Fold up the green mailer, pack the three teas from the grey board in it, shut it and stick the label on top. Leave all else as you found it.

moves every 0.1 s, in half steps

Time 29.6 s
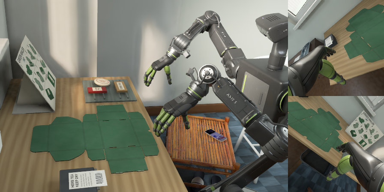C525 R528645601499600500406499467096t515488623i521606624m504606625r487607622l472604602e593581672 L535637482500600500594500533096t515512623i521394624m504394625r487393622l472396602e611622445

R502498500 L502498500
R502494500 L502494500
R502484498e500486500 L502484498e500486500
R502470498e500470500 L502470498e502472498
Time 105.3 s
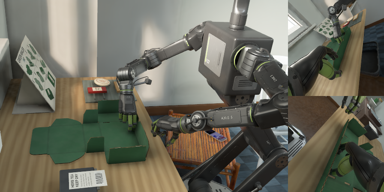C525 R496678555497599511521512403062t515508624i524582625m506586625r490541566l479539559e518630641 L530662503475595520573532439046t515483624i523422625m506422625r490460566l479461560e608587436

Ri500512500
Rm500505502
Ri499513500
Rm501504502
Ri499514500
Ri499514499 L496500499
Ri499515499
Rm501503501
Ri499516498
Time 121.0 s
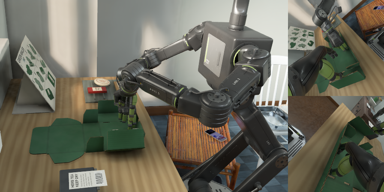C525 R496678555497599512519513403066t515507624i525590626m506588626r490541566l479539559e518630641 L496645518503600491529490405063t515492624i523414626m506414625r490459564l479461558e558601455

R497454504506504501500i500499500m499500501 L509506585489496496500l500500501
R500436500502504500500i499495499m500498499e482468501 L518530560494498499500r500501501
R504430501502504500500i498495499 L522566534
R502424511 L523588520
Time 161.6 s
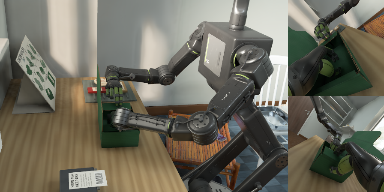C525 R481665571511577438513437424045t515516624i524577625m506577625r490540566l478539560e539651642 L486678537493595530521531407024t515473624i524433625m506433625r490460566l479461560e558628469

R502518486533500506500t500502500
R501520494533500506500
R498520500531500506500 Lt496520502
R498514502520500504500m501499500
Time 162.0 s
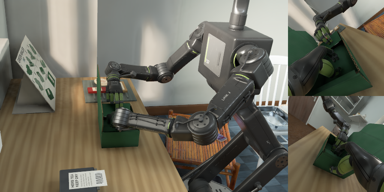C525 R482670570508591459515458410045t515517624i524577625m506577625r490540566l478539560e536648643 L486678537493595530521531407024t516473623i524433625m506433625r490460566l479461560e558628469

hold
hold
Rt500499500
R500504500500500500500t500505500i500496500
R500506500500504512500
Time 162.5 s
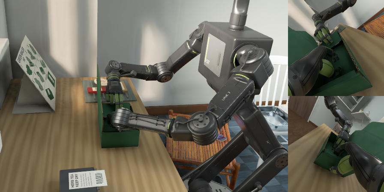C525 R481670570507592461515461409043t515518624i524576625m507577625r490540566l478539560e535648643 L486678537493595530521531407024t515473623i524433625m506433625r490460566l479461560e558628469

R500508502500508524500i500501500
R499508506499512528500t500506499i499497500m499496499r500500499l501500499
R499508506499512530500m499495499l501501498
R497508506499512530500i499494499r500501498
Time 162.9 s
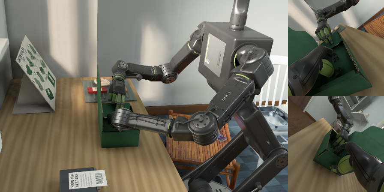C525 R481670571489591461516463408040t515522624i524578625m507577625r490540565l479539559e543651648 L487678537493595530521531407024t515472623i524433625m506433625r490460566l479461560e558628469

R495510507501512531500t500502499
R495512507501512531500m500496499l500500499
R492514509500514533500r500500499 Lt498520503
R492516511501514531500t499501500i499492500
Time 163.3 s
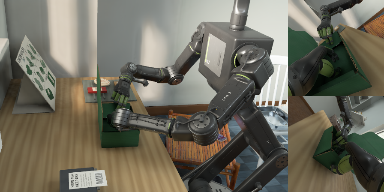C525 R481670571465586462517466408039t516524623i524579625m506576625r490541564l479540558e552654651 L487678537493595530521531407024t514472623i524433625m506433625r490460566l479461560e558628469

R490516510501512529500t500502500i499494500 Lt498521503
R490516510503508519500
hold
Lt499522501
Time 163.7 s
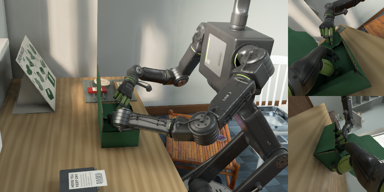C525 R481671572449578463517468407039t515526623i524582625m506577625r490540563l479540557e558656652 L487678537493595530521531407023t514472625i524433625m506433625r490460566l479461560e558628469

hold
R488514508
R496502501500500500500 L496502501500500500500t499522502
hold
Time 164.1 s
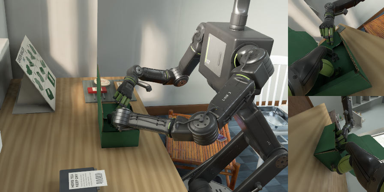C525 R481671572449578463517468407039t516526623i524581625m506577625r490540563l479540557e558656652 L487678537493595530521531407024t515472624i524433625m506433625r490460566l479461560e558628469

Lt499519501
L503510494t498512500
R497502504 Lt497510500
Lt497509500
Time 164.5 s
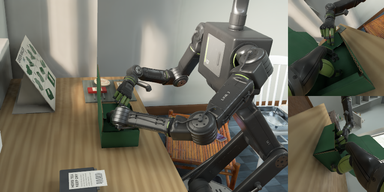C525 R480671571449578463517467407037t516526623i524580625m506575625r490540563l479540557e558656652 L486677538493595530521531407033t516481626i524433625m506433625r490460566l479461560e558628469

R495504505502502500500 Lt497508500
R492510511504504501500 Lt497506500
R489514514506506503500 Lt498505500
R492512513 Lt498505500
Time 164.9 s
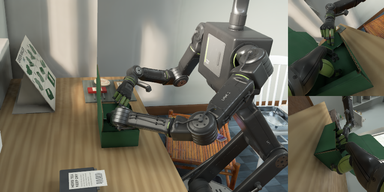C525 R480672572448578465516469406036t516526623i523578625m506575625r490540563l479540557e558656652 L486677537493595530521531407031t515479625i524433625m506433625r490460566l479461560e558628469

Rt500502500i500493500m500496500 Lt498504500
Rt500503500i500493500m500496500 Lt498504500
R497500504t500505499i500493499m500495499r500500499l500500499 Lt498503500
Rt500506499i499493499m500494499
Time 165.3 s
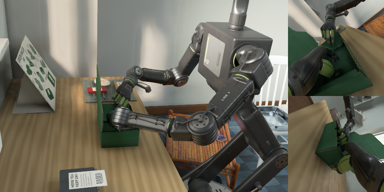C525 R479672573447578466515469406029t516529623i524573626m506572625r490540563l479540557e558656653 L486677537493595530521531407029t515477625i524433625m506433625r490460566l479461560e558628469

R502498500t500507499i499493499m500493499 L502498500t499503500
Rt500506499i499493499m500494499r500501499 Lt499502501
Rt500507499i500493499m500494499
Rt501508498i500493499m499493499l501500499 Lt500499500
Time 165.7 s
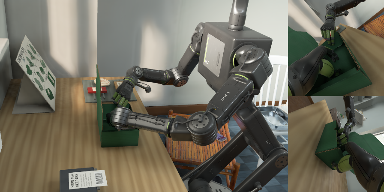C525 R479672573447578466515470406020t515533623i523568625m507568625r490541562l478540556e558656652 L486677537493595530521531407030t514478625i524433625m506433625r490460566l479461560e558628468

Rt501510497i500492498m499493498r500500499
Rt501512496i499491498m499492497 Lt500499500
Rt502513496m500492497r500500499l500501499 Lt501498500
Rt502514495i499491498m500491497r500501498
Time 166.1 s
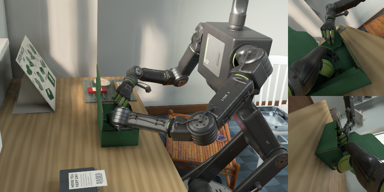C525 R479672573447578466515470406017t515534623i523566625m506566625r490541561l479540555e558656653 L486677537493595530521531407028t514476625i524433625m506433625r490460566l479461560e558628468

Rt502515495l500501498 Lt501498500
Rt502517494i499490497m500490496r500501498 Lt501498500
hold
R500500500502498500500t503519493i498489497m499489496r500500499l500500499
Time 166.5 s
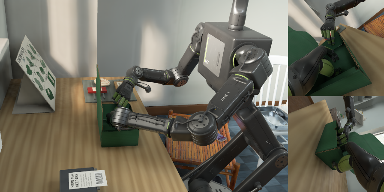C525 R479672573447578466515470406016t515535623i524565625m507565625r490542559l479541553e558656653 L486677537493595530521531407026t515474625i524433625m506433625r490460566l479461560e558628468

R500504500512496502500t503520493m499488496r500500499
R498508502516496503500t503521492i498488497
R498514500t503521491i499487496m500488495 L500498500
R500522500t503521491m499487495
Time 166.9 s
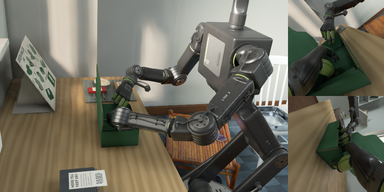C525 R478673573447579471518477404012t515537622i523564625m506564624r490542558l478541553e556655653 L486677537493595530521531407026t515474625i524433625m506433625r490460566l479461560e558628469

R502530498t504522491i499487496m499487495
R503532494t505521491m499487495
R503532494t504521491i498488496m500487495
Rt505522490
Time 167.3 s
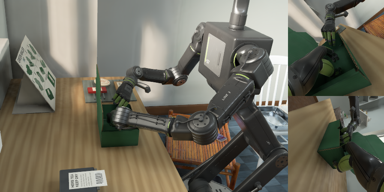C525 R478674574445578470518476404006t514539621i523559624m506561624r490543558l478541553e557655653 L486677538493595530521531407026t515474625i524433625m506433625r490460566l479461560e558628469

R503530494
Rt505524489i499489496m499488495
hold
Rt506525488m499487494r499500498
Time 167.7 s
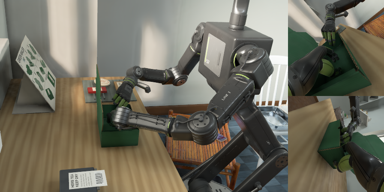C525 R478674574445578471518477404003t513540621i522557623m505560624r490543559l478541553e557655653 L486677538493595530521531407026t515474625i524433625m506433625r490460566l479461560e558628469

Rt506526487i499489495l500501499
R503532492t506525488
R503538492t505519492i499493497m500491496l500501499
R503542492t504514495i499496499m501493497r500500498
R503542492503498494500t504511496i499498499m501495498l500500499
